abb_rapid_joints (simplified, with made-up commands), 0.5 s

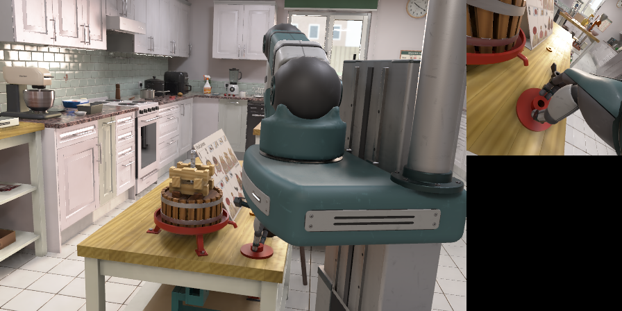R joints 98 68 118 -45 19, 23 -448 27, 18 -8 -98, -39 -92 0, 35, tips 15 21 124, 22 72 125, 4 72 125. Torso joints 811. Base. Camera 281 671 531, -15 -97 -21, -99 15 4
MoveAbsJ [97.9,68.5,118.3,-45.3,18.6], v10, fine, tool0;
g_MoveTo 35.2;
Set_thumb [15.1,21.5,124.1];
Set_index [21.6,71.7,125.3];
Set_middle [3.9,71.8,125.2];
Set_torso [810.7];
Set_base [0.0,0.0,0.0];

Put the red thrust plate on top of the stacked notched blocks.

MoveAbsJ [98.0,68.4,118.2,-45.2,18.6], v10, fine, tool0;
g_MoveTo 14.3;
Set_thumb [18.0,50.2,115.3];
Set_index [20.6,50.8,119.5];
Set_middle [3.9,60.0,121.4];
